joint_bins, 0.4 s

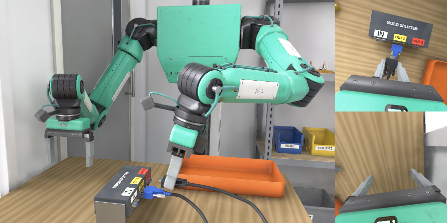R joints 26 22 -16 97 30 -115 20, 581 -289 66, 0 0 -100, 0 -100 0, 110. L joints 63 13 -62 62 68 -84 -45, 721 38 104, 1 -26 -97, -100 -6 1, 33. Torso joints 700. Camera 1280 162 343, -96 -23 -17, -24 97 1

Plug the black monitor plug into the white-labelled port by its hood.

128 128 128 128 128 128 128 255 135 104 129 75 127 141 101 0 128
